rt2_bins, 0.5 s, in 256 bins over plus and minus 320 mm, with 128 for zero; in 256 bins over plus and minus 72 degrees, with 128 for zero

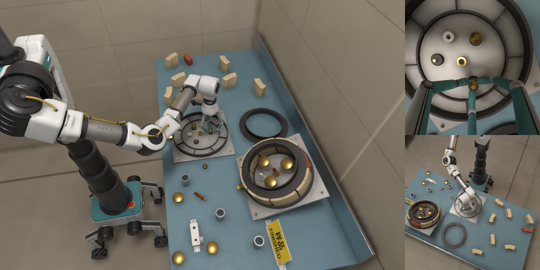R 601 62 38, 0 0 -100, 85 52 0, 17, tips 0 -13 199, 14 8 199, -14 7 198. Base. Camera 448 -791 1086, 8 62 -78, 98 -18 -4

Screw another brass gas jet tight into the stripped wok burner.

0 128 128 128 128 128 27 251 128 128 128 128 128 128 128 128 128 128 128 128
